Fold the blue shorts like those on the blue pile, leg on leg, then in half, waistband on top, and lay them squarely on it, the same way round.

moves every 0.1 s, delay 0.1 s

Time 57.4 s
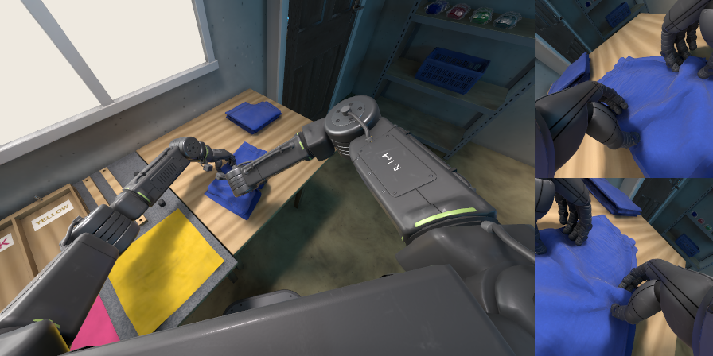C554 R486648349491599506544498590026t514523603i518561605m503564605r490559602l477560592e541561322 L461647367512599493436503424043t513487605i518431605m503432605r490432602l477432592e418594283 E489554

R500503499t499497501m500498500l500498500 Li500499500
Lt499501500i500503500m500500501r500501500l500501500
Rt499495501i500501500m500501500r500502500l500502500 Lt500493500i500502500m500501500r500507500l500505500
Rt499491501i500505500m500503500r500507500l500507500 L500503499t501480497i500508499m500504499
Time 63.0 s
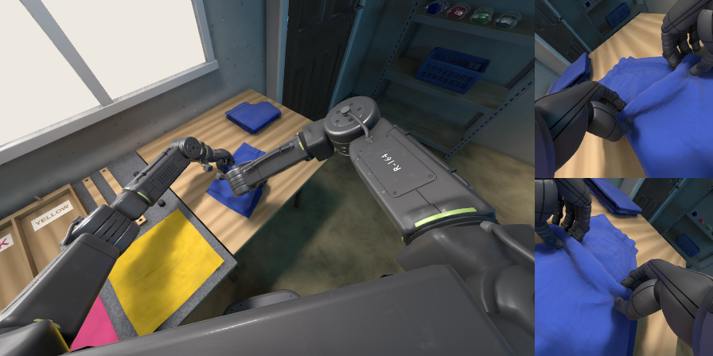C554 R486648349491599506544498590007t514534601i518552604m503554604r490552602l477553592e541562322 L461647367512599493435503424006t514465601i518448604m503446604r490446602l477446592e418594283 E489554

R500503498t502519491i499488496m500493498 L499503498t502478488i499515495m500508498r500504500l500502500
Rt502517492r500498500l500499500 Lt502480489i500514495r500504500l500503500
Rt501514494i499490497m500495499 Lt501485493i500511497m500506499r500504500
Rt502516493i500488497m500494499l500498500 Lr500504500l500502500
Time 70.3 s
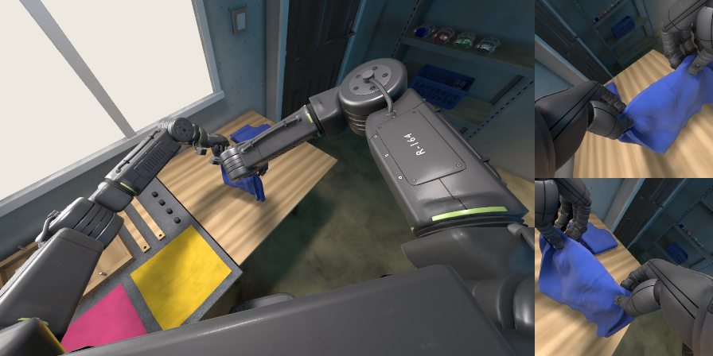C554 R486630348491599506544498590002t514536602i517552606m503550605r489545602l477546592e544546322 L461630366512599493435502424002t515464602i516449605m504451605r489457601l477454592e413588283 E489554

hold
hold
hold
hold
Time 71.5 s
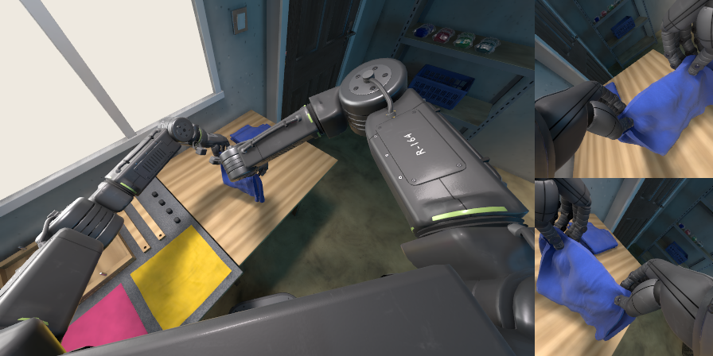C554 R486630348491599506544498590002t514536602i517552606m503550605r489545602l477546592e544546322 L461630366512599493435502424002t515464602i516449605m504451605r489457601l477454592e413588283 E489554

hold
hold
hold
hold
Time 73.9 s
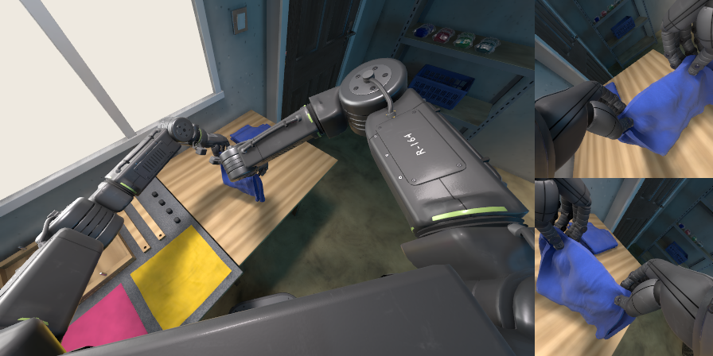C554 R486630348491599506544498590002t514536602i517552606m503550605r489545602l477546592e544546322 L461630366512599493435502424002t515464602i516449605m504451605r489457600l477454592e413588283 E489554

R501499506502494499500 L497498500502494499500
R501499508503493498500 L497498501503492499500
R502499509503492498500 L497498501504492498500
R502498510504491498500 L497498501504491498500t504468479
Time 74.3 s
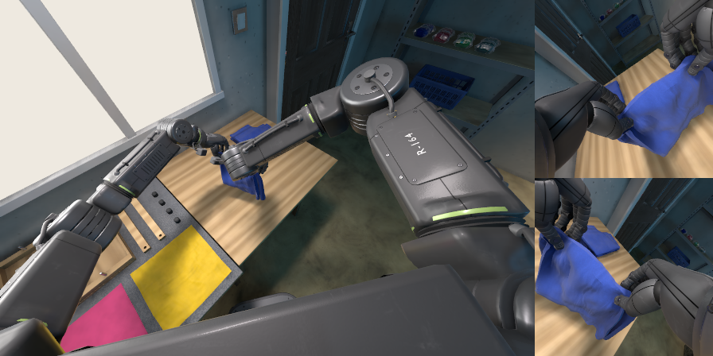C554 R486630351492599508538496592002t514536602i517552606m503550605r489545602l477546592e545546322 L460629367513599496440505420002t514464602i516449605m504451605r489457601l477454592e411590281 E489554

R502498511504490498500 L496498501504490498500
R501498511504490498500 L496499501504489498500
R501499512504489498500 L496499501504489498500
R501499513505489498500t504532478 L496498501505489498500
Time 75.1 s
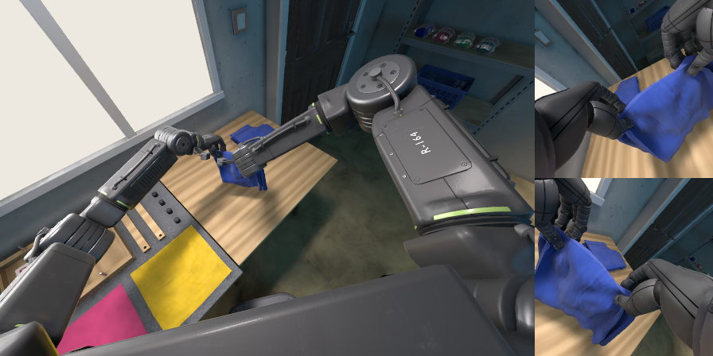C554 R487629360494599515514486598002t515537602i517552606m503550605r489545602l477546592e548545323 L458629369518598509462515409002t514464602i516449605m504451605r489457601l477454592e408594276 E489554

R501499514506487499500e514514501 L497498501506487499500
R501498514506487499500e517517501 L497499501506487499500
R501499515506487499500m501488494e515515500 L498499502506487499500
R500498515506488499500e514513500 L499499502506488499500l500501500
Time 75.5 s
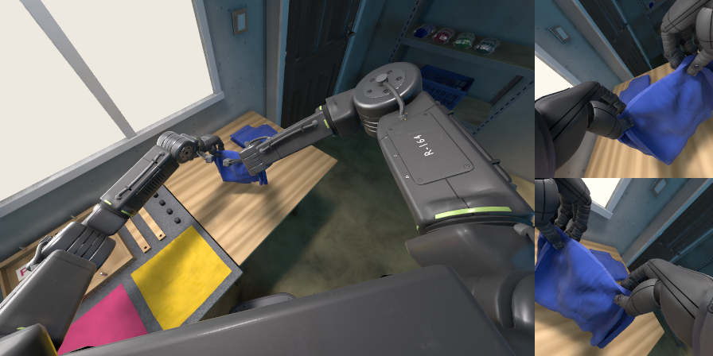C554 R487630365492598520500480598002t515537602i517552606m503550605r489545602l477546592e553550323 L456630370517597518475521406002t514464602i516449605m504451605r489457601l477454592e408597273 E489554

R500499515506488500500i499475488e514514499 L499498501505488500500t504468479e504510498
R500498514505488500500e512511499 L499498501505488500500
R499498514505488500500 L499498501505488500500m500512494
R500499513505489500500 L499499501505489500500
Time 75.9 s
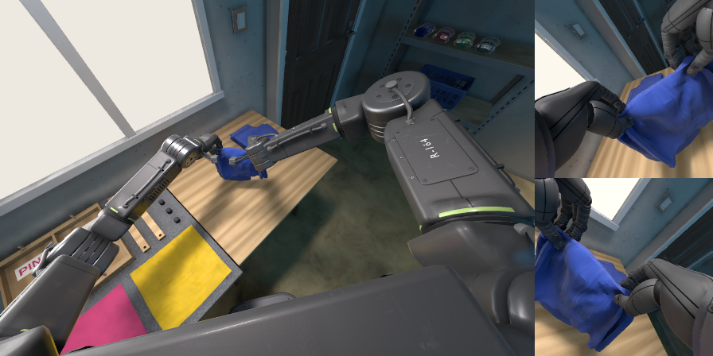C554 R486629370490596525487474596002t516537602i518552606m504550605r489544602l477546592e557552322 L456628371514596525488527404001t515463602i516448606m504450605r489457601l477455592e410600272 E489554

R499499512505490501500 L500499500505490500500
R499499511505490501500 L499499500505490501500
R499499511504491501500 L500499500504490501500
R500499509504491500500 L500498501504491501500
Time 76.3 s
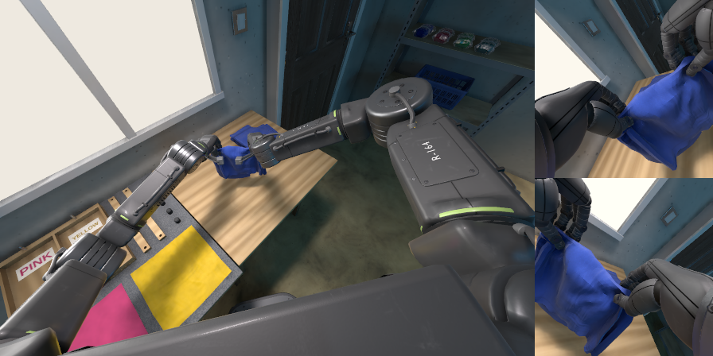C554 R486629375486595529476469592001t516537602i518552606m504550605r489544602l477546592e559554322 L455629372511594532499532405001t515463602i516448606m505450605r489457601l477455592e413603270 E489554

R500499508504492500500 L500499500504492501500
R500499507503493500500 L500499500503494501500
L500499500502496500500
hold
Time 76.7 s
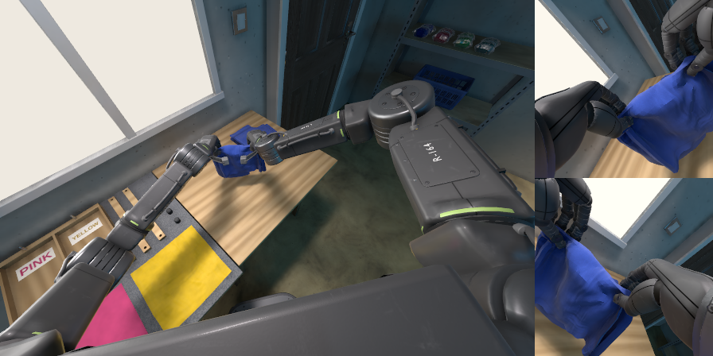C554 R485629378484594531468465588001t517537602i518552606m504550605r489544602l477546592e560555322 L455629372507593536507536407000t515462602i516448606m505450605r489457601l477455592e415605270 E489554

hold
hold
hold
R500499499
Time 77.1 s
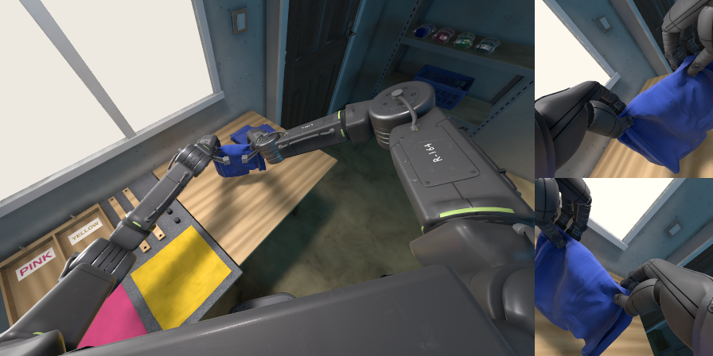C554 R485629378483594531467465588001t517537602i518552606m504550605r489544602l477546592e560555322 L455629373507593536508536407000t515462602i516448606m505450605r489457601l477455592e416606269 E489554

hold
hold
hold
hold
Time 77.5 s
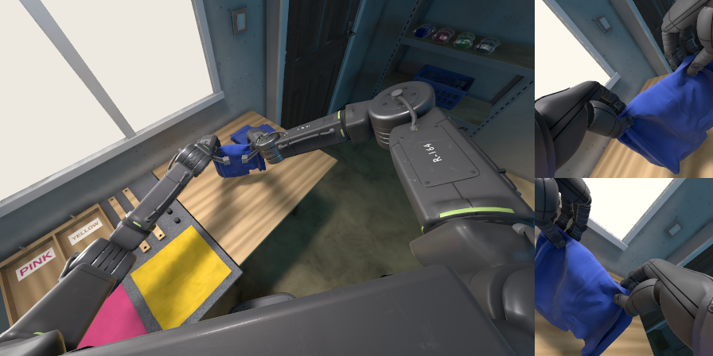C554 R485629378483594531467465588001t517537602i518552606m504550605r489544602l477546592e560555322 L455629373507593536508536407000t515462602i516448606m505450605r489457601l477455592e416606269 E489554

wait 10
B501499501
B502495503
R500499499 B505489506
B508483510
B511477514
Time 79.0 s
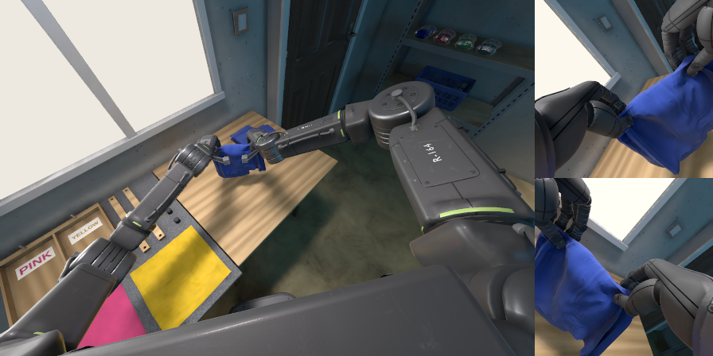C554 R486629379484594531467465588001t517537602i518552606m504550605r489544602l477546592e561555323 L455629373507593537508536407000t515462602i516448606m505450605r489457601l477455592e417606270 E489554

B513470517
B516464521
B519460524
B521455527
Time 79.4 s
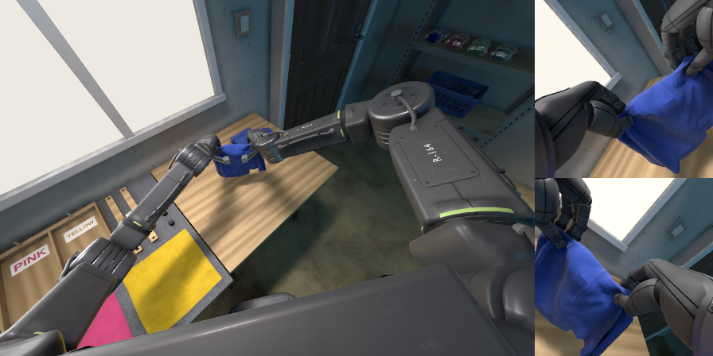C554 R485629379484594531467465588001t517537602i518552606m504550605r489544602l477546592e561555322 L455629373507593536508536407000t515462602i516448606m505450605r489457601l477455592e416606270 E489554

B523451529
B525447532
B527443534
B529440536
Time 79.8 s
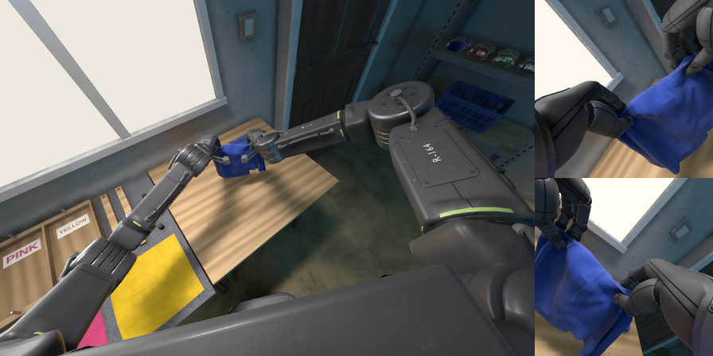C554 R485629379484594531467465588001t517537602i518552606m504550605r489544602l477546592e562555325 L455629373507593537508536407000t515462602i516448606m505450605r489457601l477455592e418606271 E489554

B530438537
B531436538
B531435539
B532434539
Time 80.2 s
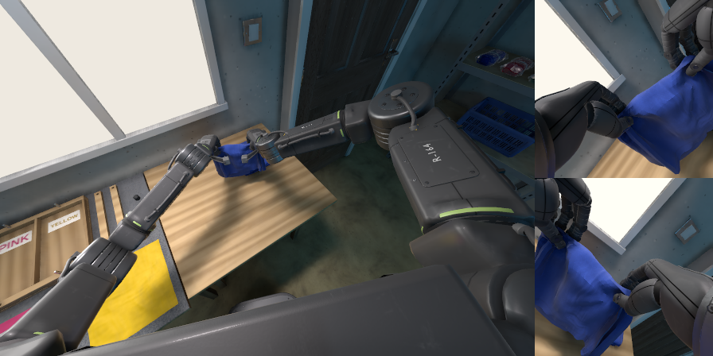C554 R485629379483594531467465588001t517537602i518552606m504549605r489544602l477546592e562555325 L455629373507593536508536407000t515462602i516448606m505451605r489457601l477455592e418606271 E489554

B532435539
Li500525488 B531435539
B530437538
B530439537
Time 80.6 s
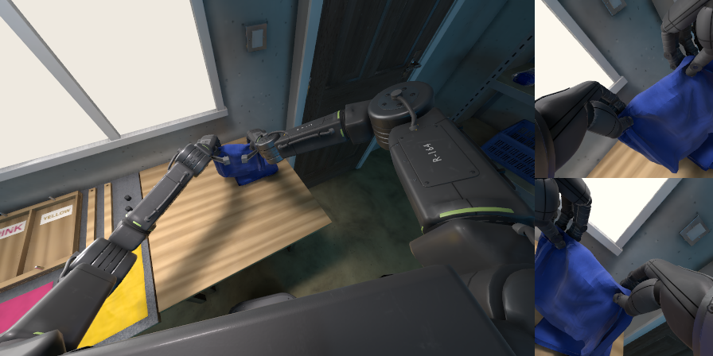C554 R485629378483594531467465588001t518537602i518552606m504549605r489544602l477546592e561555325 L455629373507593536508536407001t515462602i517448606m505450605r489456601l477455592e418606270 E489554

B529441535
Rt501531479 B527444533
B525448531
B523452529
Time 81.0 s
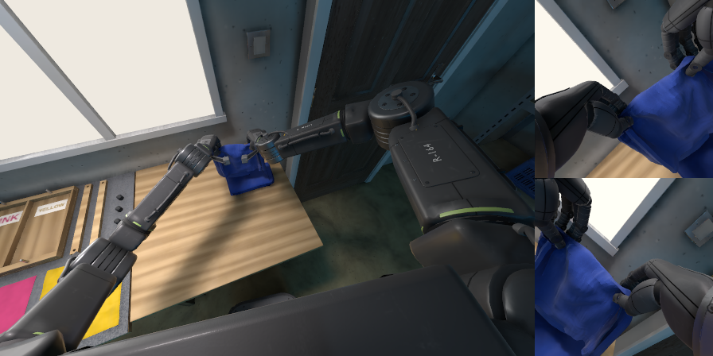C554 R485629378483594531467465588001t518537602i518552606m504549605r489544602l477546592e560555322 L455629373507593536508536407001t515462602i518448606m505450605r489456601l477455592e415606269 E489554

B520456526
B517461523
Lm499513494 B515467520
B513472517
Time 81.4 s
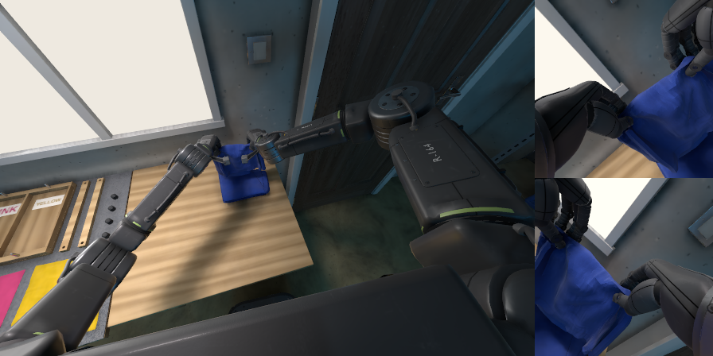C554 R485629378483594531467465588001t518537602i518552606m504549605r489544602l477546592e560555323 L455629372507593536508536407001t515463602i518448606m505450605r489456601l477455592e416606269 E489554

B510478513
B507485509
Lt504468479 B504491505
hold
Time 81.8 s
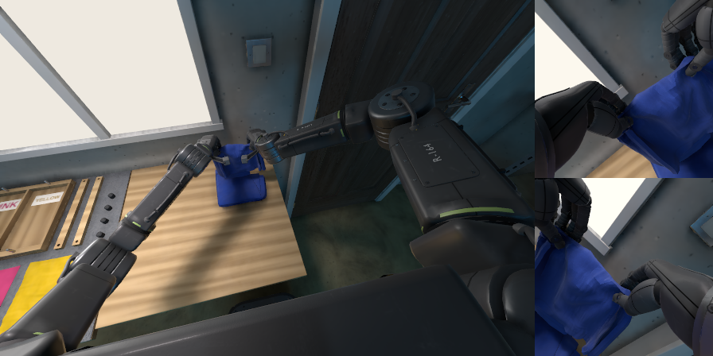C554 R485629378483594531467465588001t518537602i518552606m504549605r489544602l477546592e559555321 L455629372507593536508536407000t515463602i518448606m502451605r489457601l477455592e415606269 E489554

hold
Li499526488l500501500
L500499499t504468478
hold
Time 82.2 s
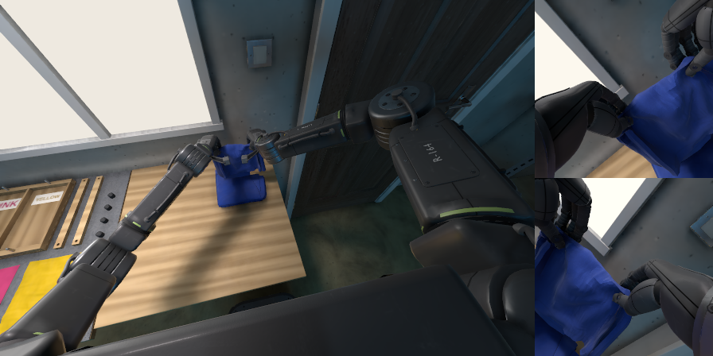C554 R485629378483594531467465588001t518537602i518552606m504549605r489544602l477546592e560555322 L455629373507593537508536407000t515462602i517448606m502451606r489457601l477456592e416606270 E489554

hold
Lm502513494
hold
hold
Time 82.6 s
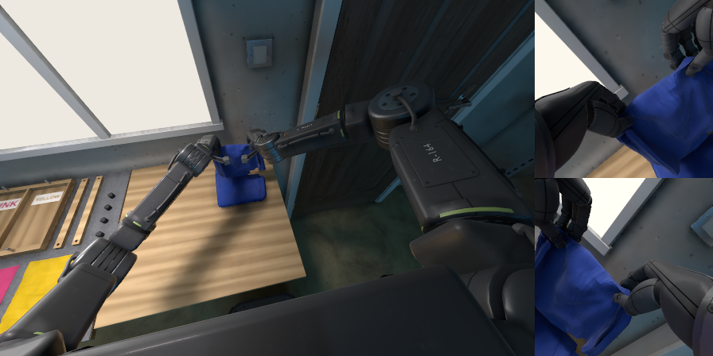C554 R485629378483594531467465588001t518537602i518552606m504549605r489544602l477546592e560555322 L455629373507593536508536407000t514462602i517448606m502451606r489457601l477456592e416606269 E489554

hold
hold
hold
hold
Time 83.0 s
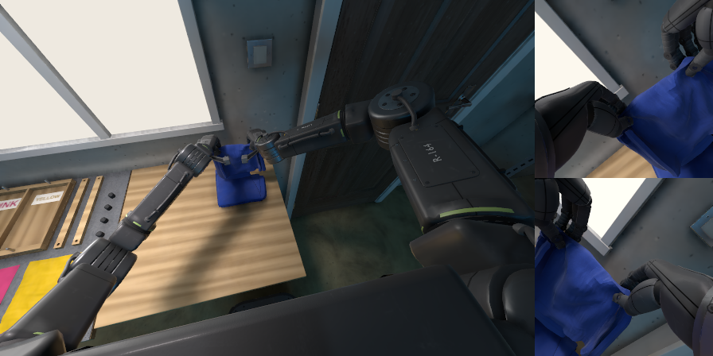C554 R485629378483594531467465588001t518537602i518552606m504549605r489544602l477546592e560555322 L455629373507593536508536407000t515462602i517448606m503451606r489457601l477456592e416606269 E489554

hold
hold
hold
hold
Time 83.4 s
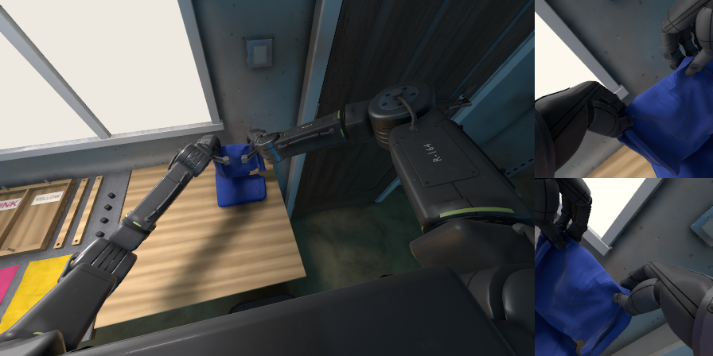C554 R485629378483594531467465588001t518537602i518552606m504549605r489544602l477546592e560555322 L455629373507593536508536407000t515462602i517448606m503451606r489457601l477456592e416606270 E489554

hold
hold
hold
hold
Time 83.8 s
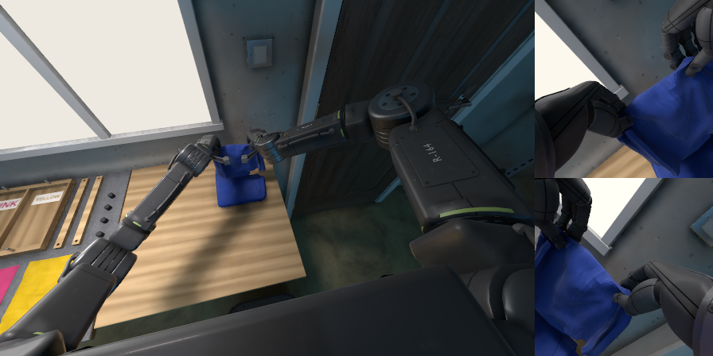C554 R485629378483594531467465588001t518537602i518552606m504549605r489544602l477546592e560555322 L455629373507593536508536407000t515462602i517448606m503451606r489457601l477456592e416606269 E489554

hold
hold
hold
hold
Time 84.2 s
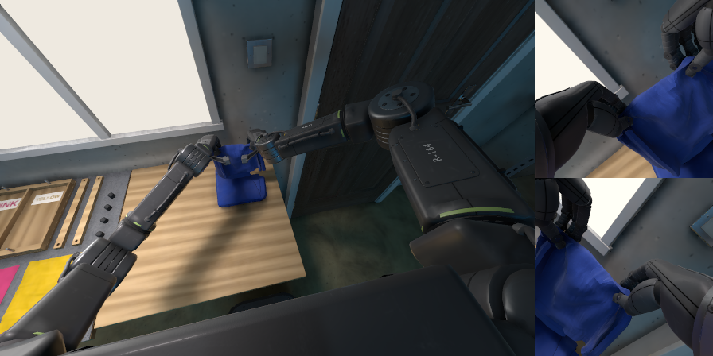C554 R485629378483594531467465588001t518537602i518552606m504549605r489544602l477546592e560555322 L455629373507593536508536407000t515462602i517448606m503451606r489457601l477456592e416606269 E489554

hold
hold
hold
hold
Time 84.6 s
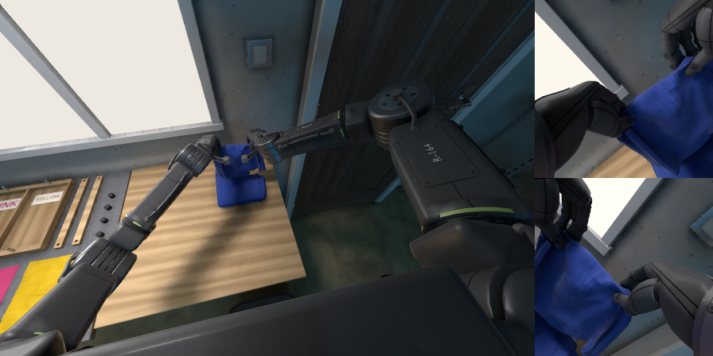C554 R485629378483594531467465588001t518537602i518552606m504549605r489544602l477546592e560555322 L455629373507593536508536407000t515462602i517448606m503451606r489457601l477456592e416606269 E489554

hold
hold
hold
hold
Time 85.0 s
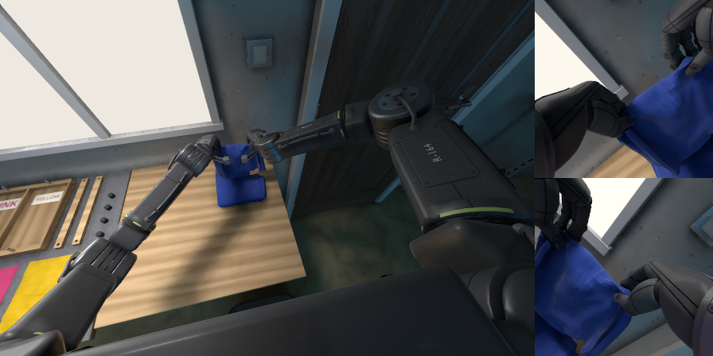C554 R485629378483594531467465588001t518537602i518552606m504549605r489544602l477546592e560555322 L455629373507593536508536407000t515462602i517448606m503451606r489457601l477456592e416606269 E489554

hold
hold
hold
hold
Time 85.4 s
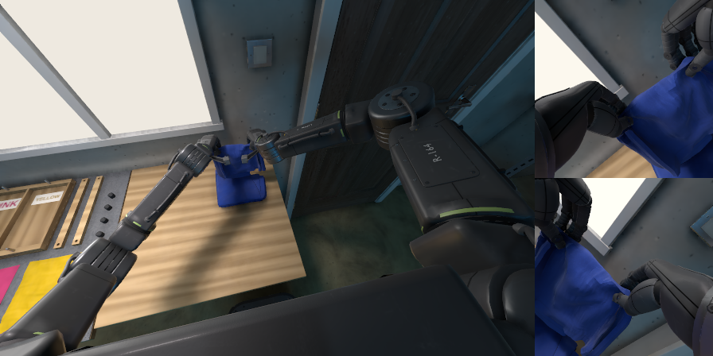C554 R485629378483594531467465588001t518537602i518552606m504549605r489544602l477546592e560555322 L455629373507593536508536407000t515462602i517448606m503451606r489457601l477456592e416606269 E489554

hold
hold
hold
hold
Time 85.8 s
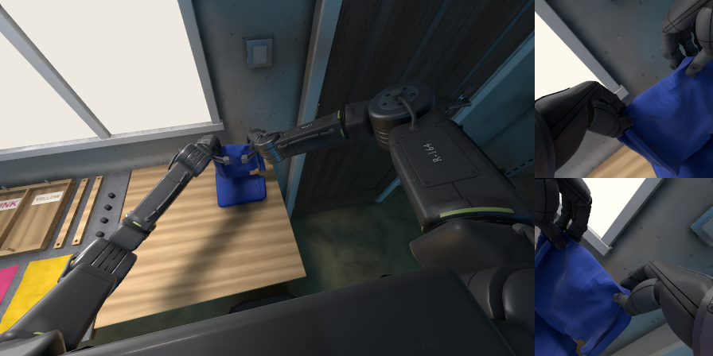C554 R485629378483594531467465588001t518537602i518552606m504549605r489544602l477546592e560555322 L455629373507593536508536407000t515462602i517448606m503451606r489457601l477456592e416606269 E489554

hold
hold
hold
hold
hold
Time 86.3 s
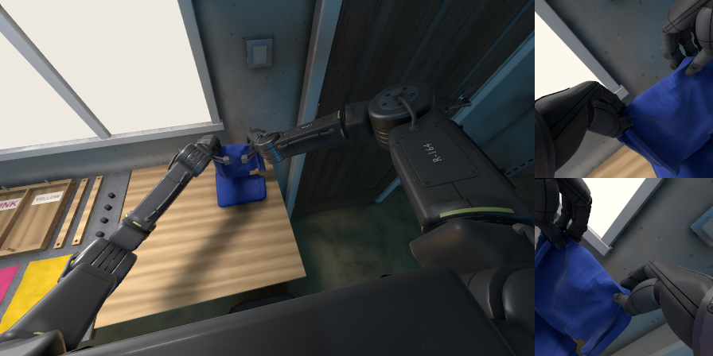C554 R485629378483594531467465588001t518537602i518552606m504549605r489544602l477546592e560555322 L455629373507593536508536407000t515462602i517448606m503451606r489457601l477456592e416606269 E489554

hold
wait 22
Le492490506
L501499499e483480511
Le476470515
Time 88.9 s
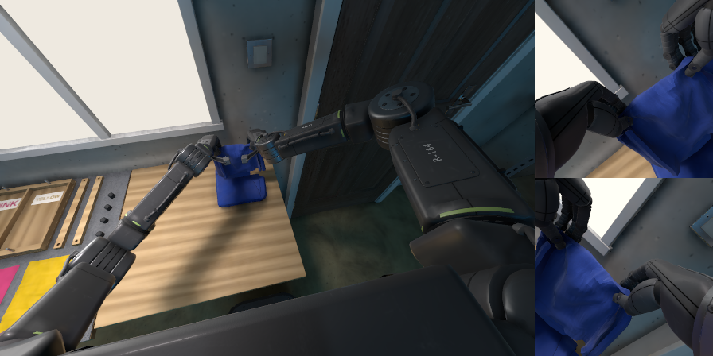C554 R485629378483594531467465588001t518537602i518552606m504549605r489544602l477546592e560555322 L455629373507593537508536407000t515462602i517448606m503451606r489457601l477456592e413603271 E489554

Le476466517
Le478463517
R500499500 L498499500e483465516
R499499507502499500500 L496498506502499500500e492475514
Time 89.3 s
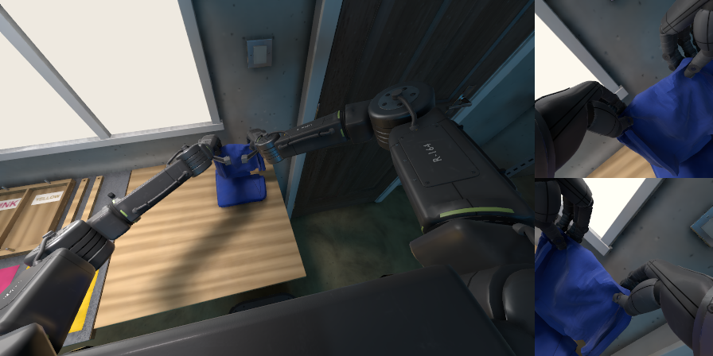C554 R485629378483594531467465588001t518537602i518552606m504549605r489544602l477546592e560555322 L456629373507593537508536407000t515462602i517448606m503451606r489457601l477456592e406593276 E489554

R497499514505499501500 L495498512504499501500
R495498519506499501500 L495498517506499501500
R495498521507499502500 L495499520507499502500
R495498521508499502500 L495499521508500502500
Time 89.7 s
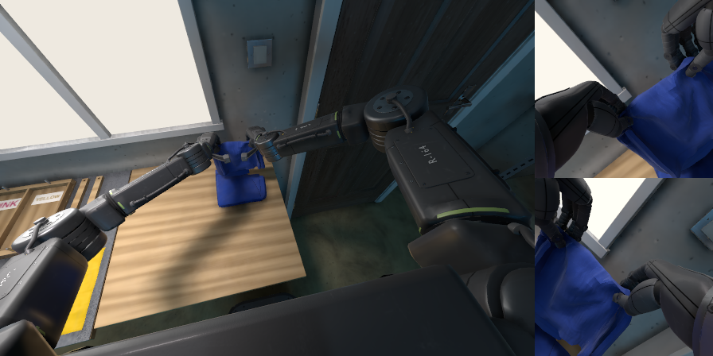C554 R484629383483592535467461586001t518538602i518552606m504549605r489544602l477546592e559557322 L454628377506591541509540409000t515462602i517448606m503451606r489457601l477456592e406589278 E489554

R495499521508500502500 L495499521508500502500
R495499521509500502500 L495499521508500502500
R495500521509500502500e485516499 L495499521509500501500
R495501522510500502500 L495500522509500502500
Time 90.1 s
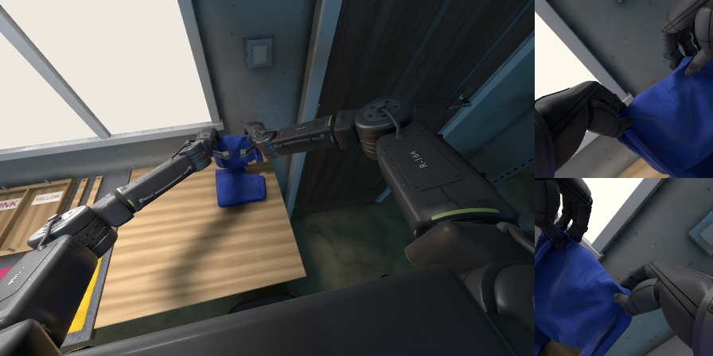C554 R482628391480588543467453582000t518538602i518553606m504549605r489544602l477546592e556561322 L452628385504587548508548413000t515462602i517448606m504451606r489457601l477456592e410591280 E489554

R494501523510500502500 L495501523510500502500
R495503522510500502500l500499500 L494503522510500502500
R495504521510500502500 L495505521511500502500
R496507517510500502500i498474488 L495506518510500502500
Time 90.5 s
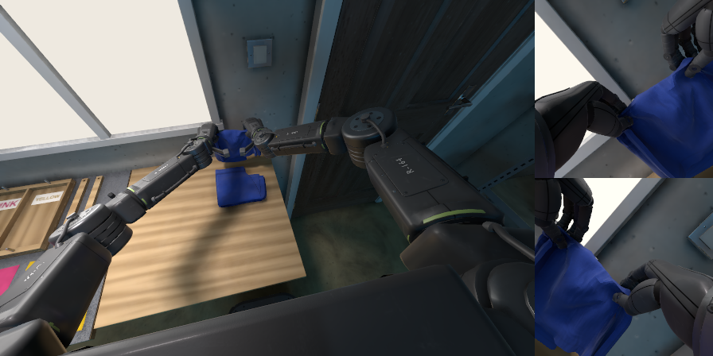C554 R480629400478582553468443576000t518538602i518553606m504549605r489544602l477545592e550569320 L450629394503581559506559419000t515462602i517448606m504451606r489457601l477456592e417593282 E489554

R497510513509500502500 L496510513509499502500e526508505
R498515509508501502500 L497516508507499502500e525508504
R499520506507501502500r500499500 L499520505507500501500e527509503
R499522501506500501500 L500523501505500501500
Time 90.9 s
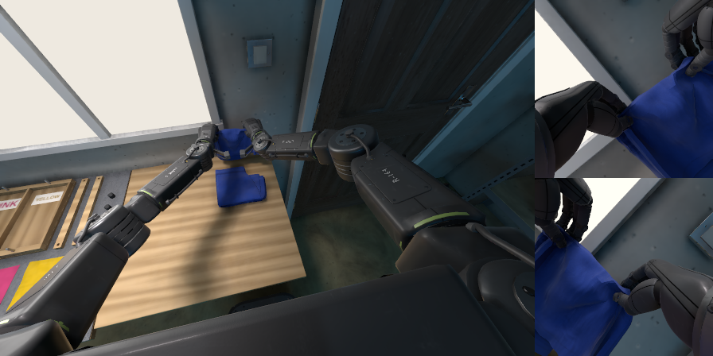C554 R479634404477577560470436570000t518538602i517553606m504549605r489544602l477545592e544577318 L449633398501575566506566425000t515462602i517447606m504451606r489457601l477456592e425596283 E489554

R500523497505500501500m500488494 L501524497504500501500
R501522492504500501500 L501522492504500501500
R501521488504500501500t501530479 L501521488504500501500
R502519486 L501519485
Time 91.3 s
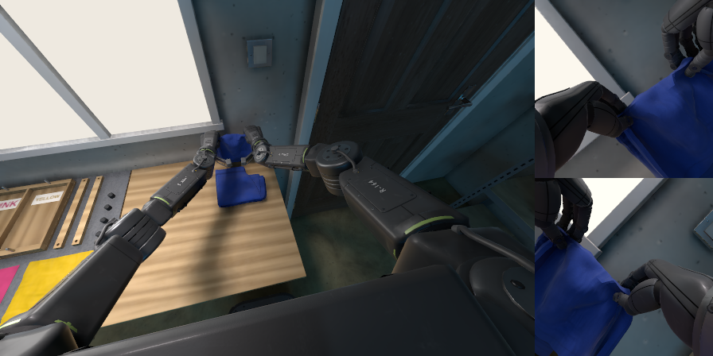C554 R479641404476574563470432567000t518539602i517553606m505549605r489543602l477545592e540583315 L449641398500573569505569427000t515462602i517447606m504451606r489457601l477456592e430599282 E489554

R501518484503500500500 L501518483503500501500
R502516482 L501516482
R501515480e500508496 L502515480
R502514480e502506497 L501514480
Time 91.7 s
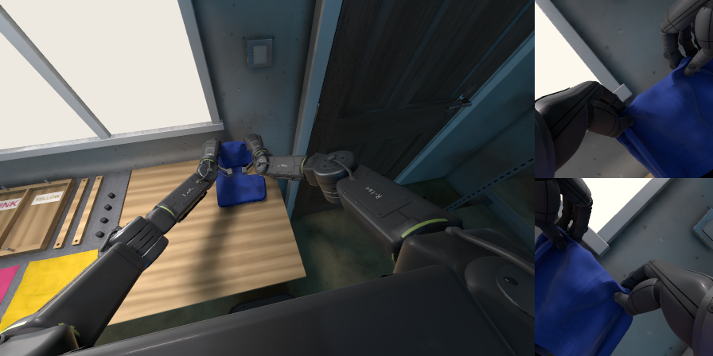C554 R479648399476572566470430565000t518539602i517553606m505549605r489543602l477545592e540588312 L449648393500571571504571430000t515462602i517447606m504451606r489457600l477456592e430604279 E489554

R502514479 L502513479
R502513479 L501512479
R502513479 L501512478
R501512479 L502511478
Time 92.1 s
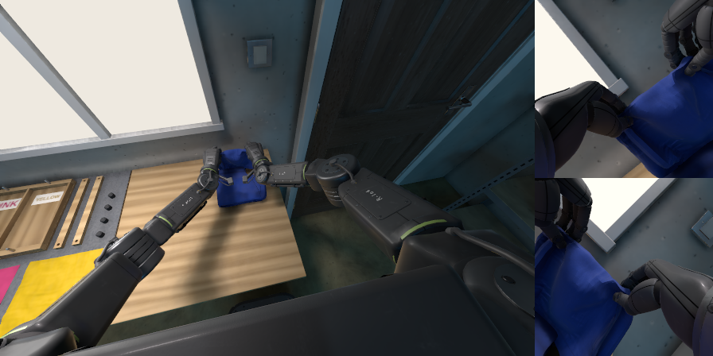C554 R479652392476572566471430565000t518539602i517553606m505549605r489543602l477545592e542590312 L449652386500570571504571430000t515462602i517447606m504451606r489457600l477456592e428607274 E489554

R501512478 L502512478
R502512478 L502512478
R502510480 L502510480
R502507486 L501507485
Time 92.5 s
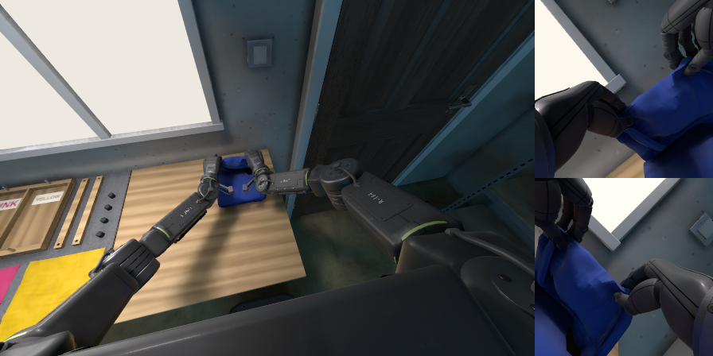C554 R480657386476572566471430565000t518539602i517553606m505549605r489543602l477545592e545592310 L450656380500571571504571430000t515462602i517447606m504451606r489457600l477456592e425611269 E489554

hold
R500501496
hold
hold
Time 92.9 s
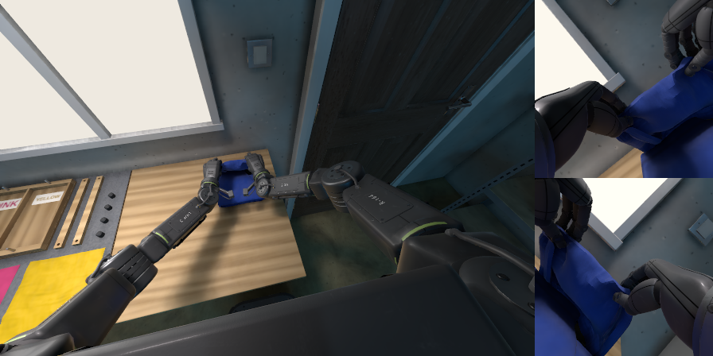C554 R480658384476572566470430565000t518539602i517553606m505549605r489543602l477545592e545593310 L450658378500570571504571430000t515462602i517447606m504451606r489457600l477456592e425611267 E489554

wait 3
R500498498 L501498498
hold
hold
R501498499
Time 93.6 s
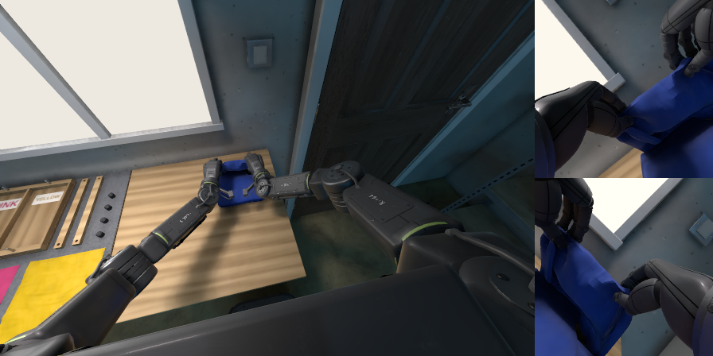C554 R480658384476572566470430565000t518539602i517553606m505549605r489543602l477545592e545593310 L450657378500571571504571430000t515462602i517447606m504451606r489457600l477456592e425612267 E489554

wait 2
R501499498501500501500 L500499498
R501503493 L501503493501500500500
R502508487 L501507487
R503511483e499506497 L502510482
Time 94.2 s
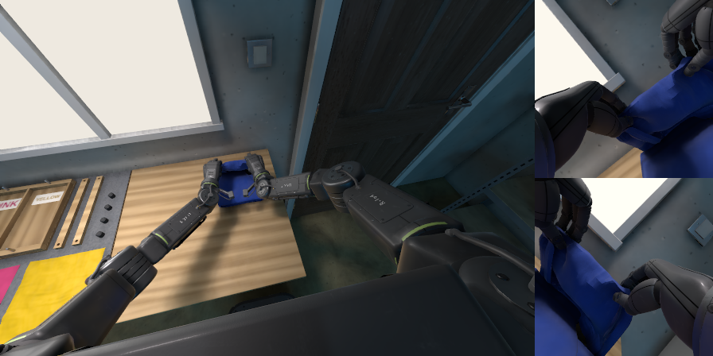C554 R480659382476571566471430565000t518539602i517553606m505549605r489543602l477545592e546594309 L450658376500570571504571430000t515462602i517447606m504451606r489457600l477456592e424612266 E489554

R503512480 L502512480
R503513479 L502512479
R503513479500501500500 L503512479
R503512479 L503512479
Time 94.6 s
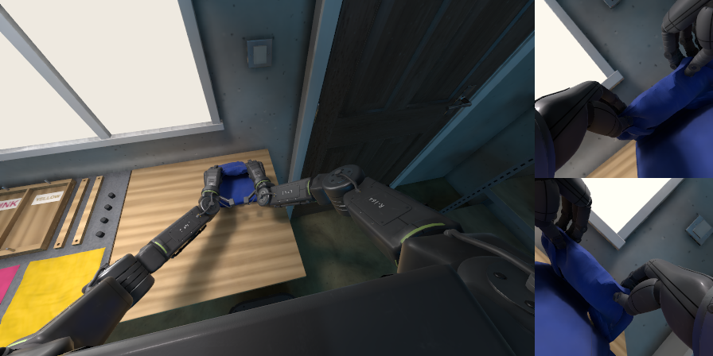C554 R481662377476571566471430565000t518539602i517553606m505549605r489543602l477545592e546595309 L451662371500570571504571430000t515462602i517447606m504451606r489457601l477456592e424614263 E489554

R503512479 L503512479
R503512478 L504512478
R504511479e507512491 L504511478
R504511478e508512490 L504511478
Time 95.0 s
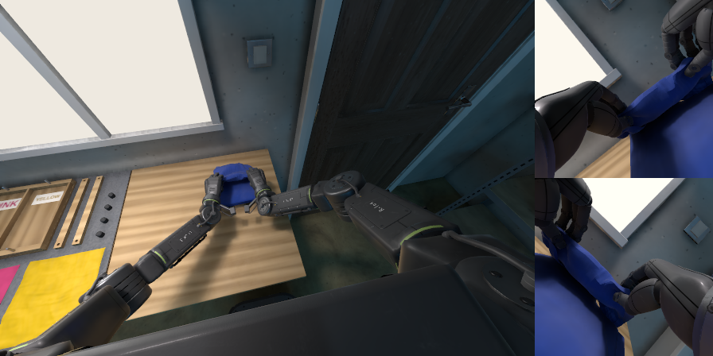C554 R482667370476571566471430565000t518539602i517553606m505549605r489543602l477545592e548599306 L452667364500570571504571430000t515462602i517447606m504451606r489457601l477456592e422616258 E489554

R504510478 L504510478
R504511478 L504511478
R504510478 L504510478
R505510478 L504510478
